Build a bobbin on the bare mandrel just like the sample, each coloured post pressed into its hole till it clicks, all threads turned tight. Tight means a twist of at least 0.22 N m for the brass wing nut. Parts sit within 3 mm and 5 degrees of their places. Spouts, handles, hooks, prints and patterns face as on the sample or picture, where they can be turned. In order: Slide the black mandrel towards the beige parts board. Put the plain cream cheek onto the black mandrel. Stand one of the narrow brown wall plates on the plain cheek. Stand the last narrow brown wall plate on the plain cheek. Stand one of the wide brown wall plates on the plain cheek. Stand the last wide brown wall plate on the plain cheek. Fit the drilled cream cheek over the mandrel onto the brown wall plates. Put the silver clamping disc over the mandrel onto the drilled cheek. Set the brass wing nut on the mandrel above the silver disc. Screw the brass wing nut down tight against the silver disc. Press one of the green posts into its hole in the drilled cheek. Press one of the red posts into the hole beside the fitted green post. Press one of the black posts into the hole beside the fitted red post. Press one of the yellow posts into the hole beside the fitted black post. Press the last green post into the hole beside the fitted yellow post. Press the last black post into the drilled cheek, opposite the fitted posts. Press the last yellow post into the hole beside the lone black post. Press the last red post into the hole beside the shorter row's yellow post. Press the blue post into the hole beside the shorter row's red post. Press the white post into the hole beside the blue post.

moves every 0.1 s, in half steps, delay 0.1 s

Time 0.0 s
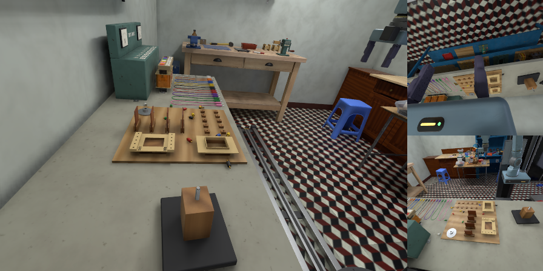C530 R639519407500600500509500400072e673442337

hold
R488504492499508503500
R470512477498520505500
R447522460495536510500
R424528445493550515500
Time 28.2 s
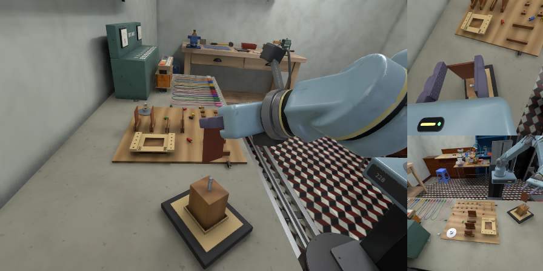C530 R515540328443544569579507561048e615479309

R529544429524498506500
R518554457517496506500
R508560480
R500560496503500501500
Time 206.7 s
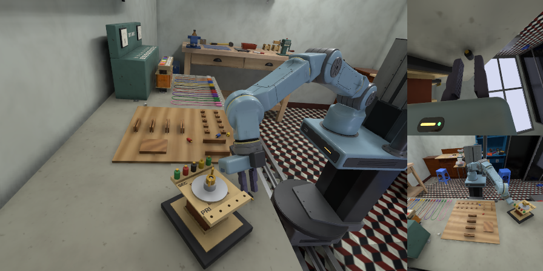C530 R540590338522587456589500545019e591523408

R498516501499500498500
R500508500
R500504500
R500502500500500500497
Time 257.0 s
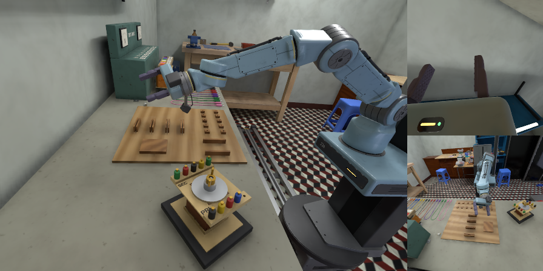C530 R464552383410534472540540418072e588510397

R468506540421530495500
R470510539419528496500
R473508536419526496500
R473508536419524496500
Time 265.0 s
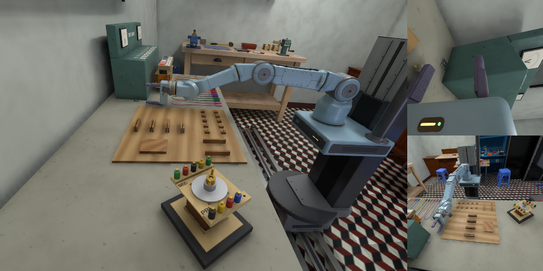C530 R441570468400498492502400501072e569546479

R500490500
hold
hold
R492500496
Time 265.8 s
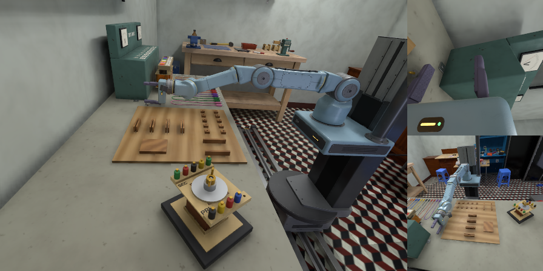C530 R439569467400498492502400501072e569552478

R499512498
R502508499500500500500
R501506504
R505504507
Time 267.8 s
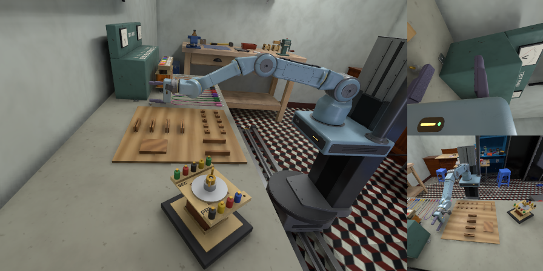C530 R444569470400498492502400501072e570538481

R482502492
R483506489500500496500
R487508494
R493506498499500498500
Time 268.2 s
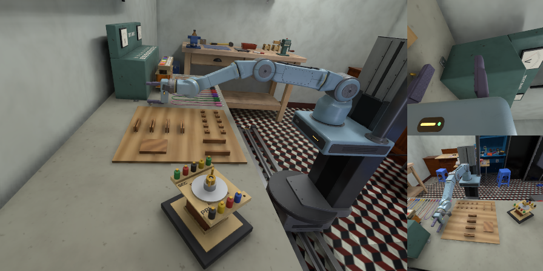C530 R441569469400501492499400500072e570543480

R497512499
R503506501
hold
R506504504
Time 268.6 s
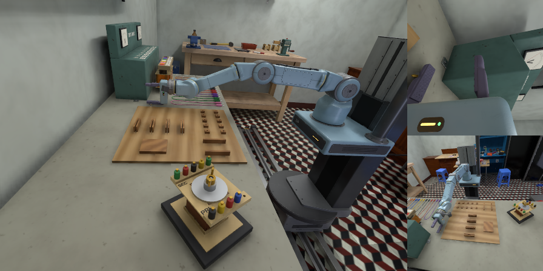C530 R441571469400501492499400500071e569546479

R512504508
R515504512
R517504511
R517504511
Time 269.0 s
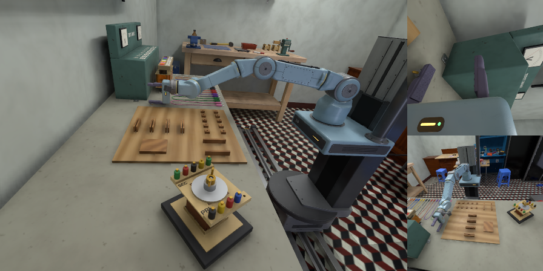C530 R443571470400501492499400501071e570542481

R514504510
R512504508
R511504507
R508500504
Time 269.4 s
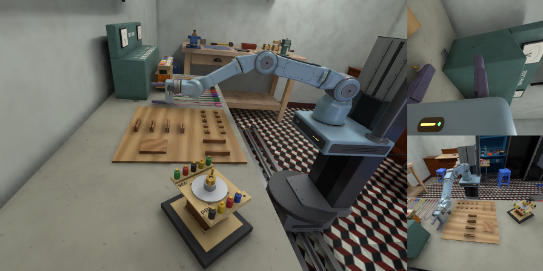C530 R446571472400501492499400500071e571536483

R503496501
R500492500
R500488500
hold
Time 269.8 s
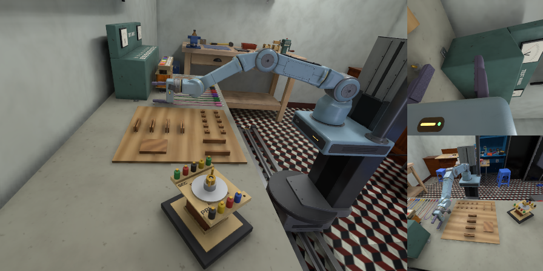C530 R447569473400501492499400500072e571534484

hold
hold
R492500496
R484500491501500497500
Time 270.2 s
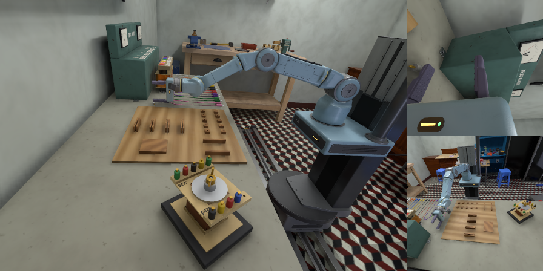C530 R447569473400501492499400500072e571533484

R483504489
R489504493
R495508498
R499510498
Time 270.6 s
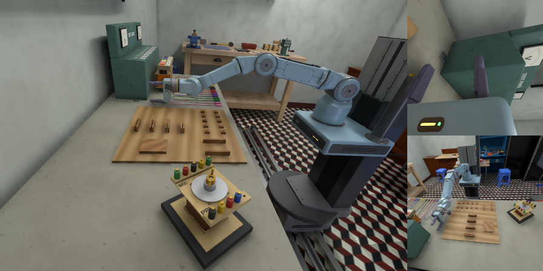C530 R444570471400503492497400500072e570538482

R500508500
R503504501
R508504505
R514504508
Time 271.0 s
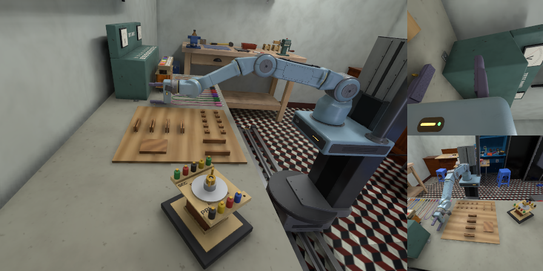C530 R444571471400502492498400500071e570539482

R515504512
R517504511
R517504511
R517504511
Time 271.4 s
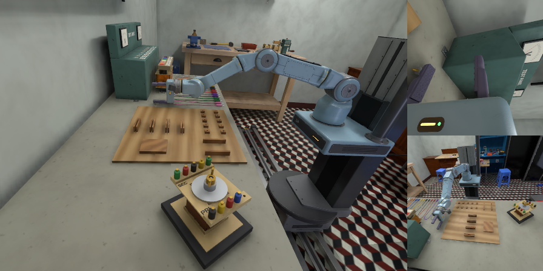C530 R447571473400502492498400500071e571534484

R514504510
R512504508
R506500504
R503496503
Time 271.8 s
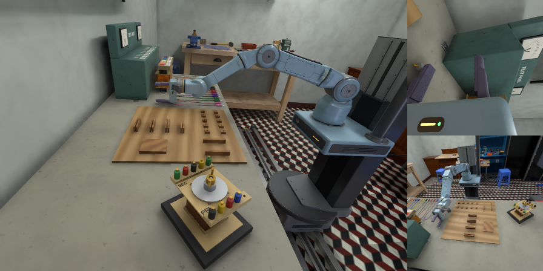C530 R450571475400502492498400500071e572530486

R501492502
R500488500
hold
hold
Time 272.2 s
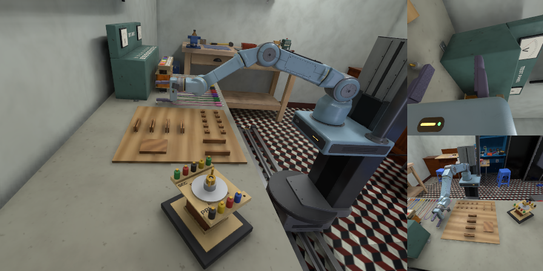C530 R450569475400502492498400500072e572528486

hold
R492500495
R484502491499500498500
R481504490
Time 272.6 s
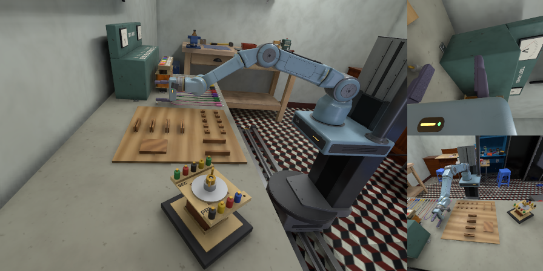C530 R449569474400503492497400500072e572529486

R486504492
R492510495
R497510499
R501506502
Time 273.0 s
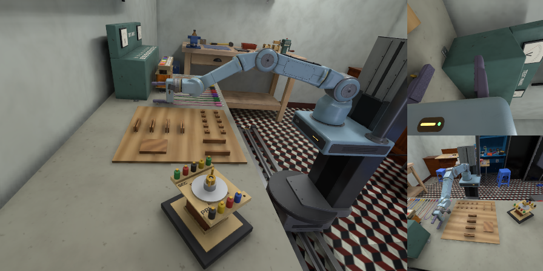C530 R447570473400503492497400500072e571534484

R503504503
R508504504
R514504508
R516504509
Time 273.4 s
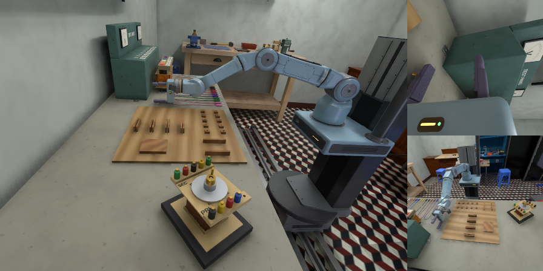C530 R448571474400503492497400500071e571533485

R517504511
R517504511
R517504511
R514504510
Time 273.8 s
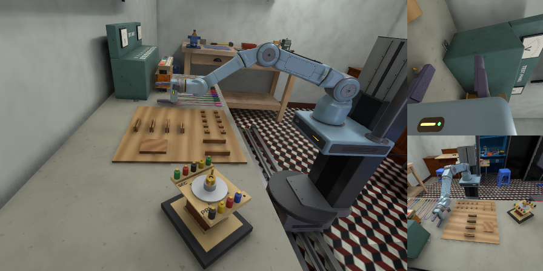C530 R451571476400503492497400500071e572529487

R511504507
R506500504
R503496503
R501492502
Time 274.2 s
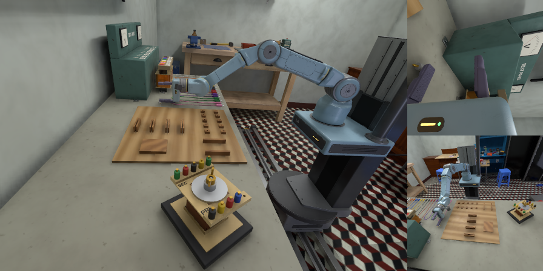C530 R453570477400503492497400500072e573526489

R500488500
hold
hold
hold
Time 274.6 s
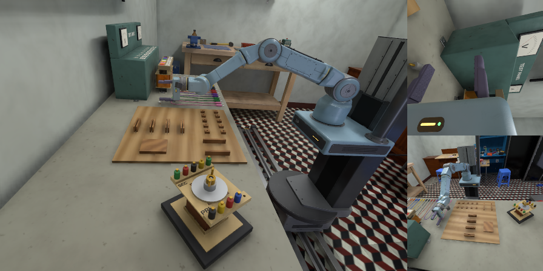C530 R453569477400503492497400500072e574525489

R500482500
R501466502497502499500
R499468503483508494500
R497482503468514488465
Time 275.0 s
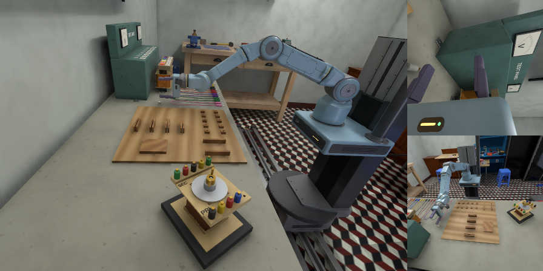C530 R454564477400504493496400503072e574522489

R496492506451518484500
R493494511439520480500
R492498512433518474500
R493502509429514471500
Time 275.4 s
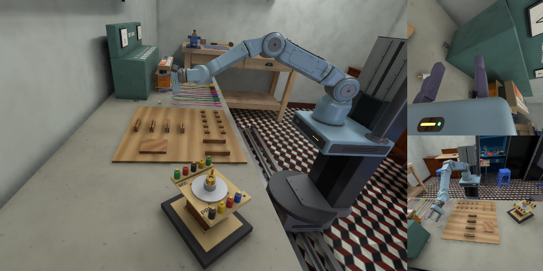C530 R452563479402518503485411543045e576519488

R495508508431510468500
R494520507431506464500
R494538502432502461500
R497554499436500460500e482558509
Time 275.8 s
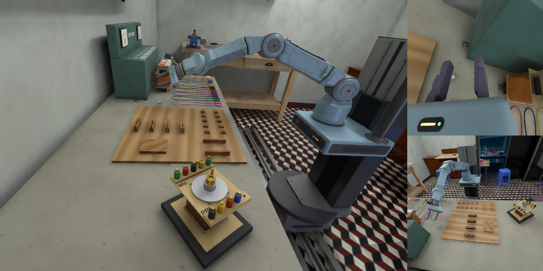C530 R451566481409542493471451583037e575519488

R499570498446498463500e478578521
R501580502458498468500e479594518
R502572499471498479500
R502550499482500487500
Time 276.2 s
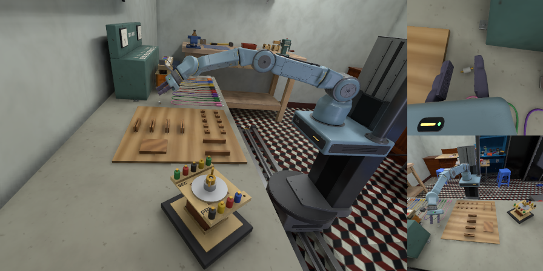C530 R451581481423558473463494593037e571535490

R501522497492500495500
hold
hold
hold
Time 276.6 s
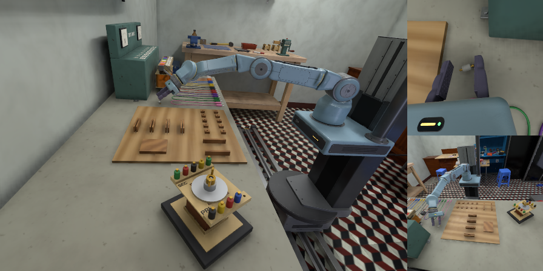C530 R451586480425559470463501593037e570544491

R500512496500498500500
R504522492
R504524492500498500500
R503518497
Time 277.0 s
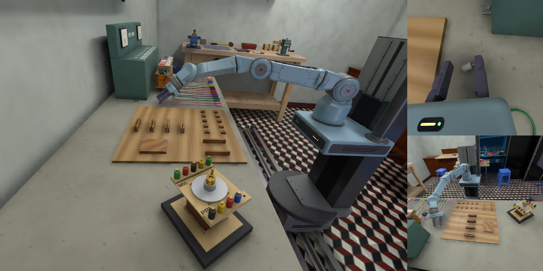C530 R451589479425559469462501593037e570544491

R500518500
R500516500
hold
R500502500
